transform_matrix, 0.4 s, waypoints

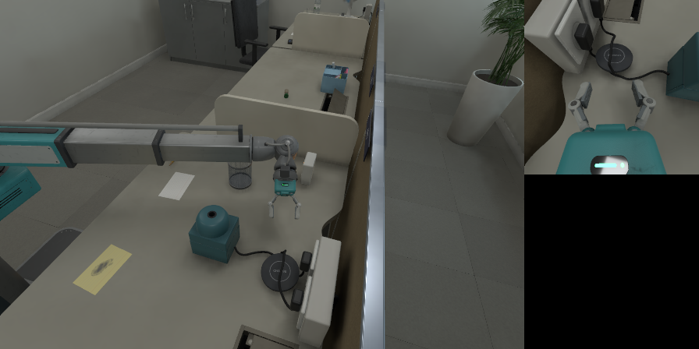R 183 -941 101, -82 -23 -52, -26 97 -2, 57. Camera -314 -1021 697, 72 21 -67, 31 -95 3
matrix: -0.506 -0.256 -0.824 0.183 -0.113 0.966 -0.231 -0.941 0.855 -0.024 -0.518 0.101; gripper: 0.057

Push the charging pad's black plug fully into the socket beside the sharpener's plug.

matrix: -0.455 -0.257 -0.852 0.201 -0.096 0.966 -0.240 -0.929 0.885 -0.027 -0.465 0.112; gripper: 0.070
